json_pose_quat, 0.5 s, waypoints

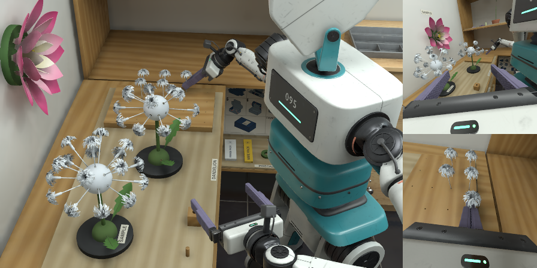R 96 -776 821, 60 -40 -70, -55 -83 0, 1. L 360 79 1064, -1 -98 -17, -100 1 0, 128. Base. Camera 781 881 1924, -33 -73 -60, -91 41 1
{"right": {"position": [0.096, -0.776, 0.821], "rotation": [0.114, 0.882, -0.265, 0.373], "gripper": 0.001}, "left": {"position": [0.360, 0.079, 1.064], "rotation": [0.458, 0.538, -0.545, 0.451], "gripper": 0.128}, "base": [0.000, 0.000, 0.000]}

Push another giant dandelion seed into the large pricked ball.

{"right": {"position": [0.096, -0.775, 0.857], "rotation": [0.110, 0.880, -0.270, 0.375], "gripper": 0.000}, "left": {"rotation": [0.459, 0.537, -0.545, 0.452]}}
